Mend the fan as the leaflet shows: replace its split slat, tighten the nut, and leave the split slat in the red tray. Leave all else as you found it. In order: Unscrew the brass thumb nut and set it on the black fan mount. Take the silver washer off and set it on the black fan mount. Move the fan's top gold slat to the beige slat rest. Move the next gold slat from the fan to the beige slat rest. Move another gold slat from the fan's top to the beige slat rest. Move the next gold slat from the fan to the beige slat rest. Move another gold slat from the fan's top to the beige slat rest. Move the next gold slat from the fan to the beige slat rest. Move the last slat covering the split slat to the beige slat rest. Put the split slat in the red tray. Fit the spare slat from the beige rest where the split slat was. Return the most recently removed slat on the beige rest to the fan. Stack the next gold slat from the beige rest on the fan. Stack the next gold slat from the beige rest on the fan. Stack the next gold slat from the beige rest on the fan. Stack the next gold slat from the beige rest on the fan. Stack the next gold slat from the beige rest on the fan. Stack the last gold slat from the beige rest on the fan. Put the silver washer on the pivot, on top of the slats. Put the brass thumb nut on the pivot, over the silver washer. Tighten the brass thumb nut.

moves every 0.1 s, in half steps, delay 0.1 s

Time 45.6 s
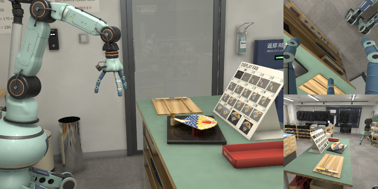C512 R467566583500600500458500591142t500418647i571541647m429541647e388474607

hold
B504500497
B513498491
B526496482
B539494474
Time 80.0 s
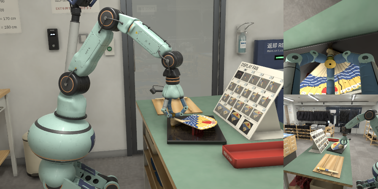C512 R533594564500600500565500576018t500482632i514508632m485508632e467486600

R498500501498388501500
R498500501500388500500
R500502500500388500500
R500502500500390500500
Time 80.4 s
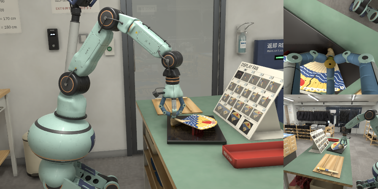C512 R533594564500600500487500599018t500482632i514508632m485508632e467486600

R498500501500398500500
R500500500500434500500
R500502500
hold
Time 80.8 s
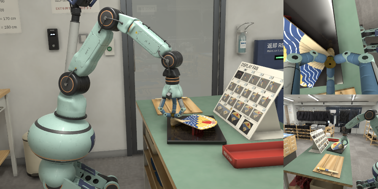C512 R532594564500600500426500567018t500482632i514508632m485508632e467486600

hold
R500500500500506500500t500503499i497498498m504498498
R500500500500518500500t500499500i499500500m501500500
R500502500500552500500t500498500i502501500m498501500
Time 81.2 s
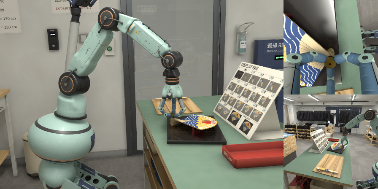C512 R532594564500600500427500568018t500481632i514508632m485508632e467486600

R500502500500588500500t500496500i503502500m496502500
R500502500500606500500
R503500501500610500500
R503500501500608500500i502501500
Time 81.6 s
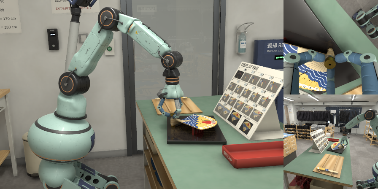C512 R532594564500600500486500599026t500477632i517510632m482510632e467486600

R502500499500608500500i502501500m499501500
R502500499500610500500
R500500500500608500500
R500500500502608499500
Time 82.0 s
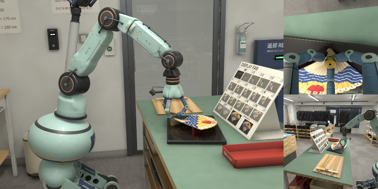C512 R533594564500600500555500584029t500477632i519511632m481511632e467486600

R501498497502610499500
R501500497500608500500i501500500
R499500498500608500500
R500500500500608500500
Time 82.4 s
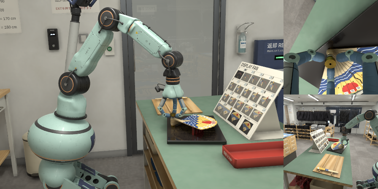C512 R533594564500600500599500517029t500477632i519511632m481511632e468486600

R499500498500610500500
R499500498500610500500m499500500
R499500498502608499500
R500500500502608499500
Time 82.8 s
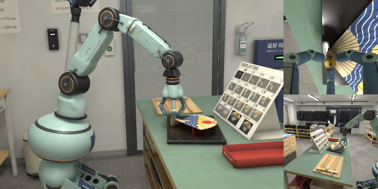C512 R533594563500600500573500432030t500477632i520511632m480511632e468486600

R500500500500610500500
R498500501500610500500
R498500501500608500500
R498500501500610500500
